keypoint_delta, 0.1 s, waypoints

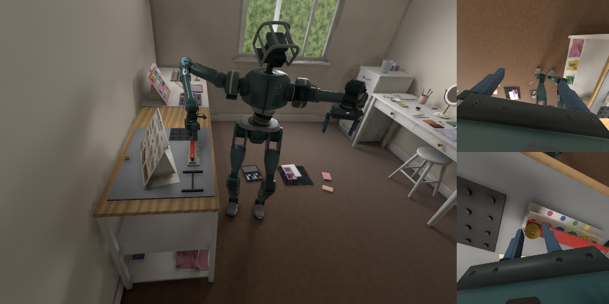R -180 815 1273, 0 100 0, 65 0 -76, 38. L 542 506 912, 0 100 0, -99 0 13, 110. Base. Camera 906, 4 59 81, 100 -7 0

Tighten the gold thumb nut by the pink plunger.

R501500500484499479515499522 L500499500 B500500500
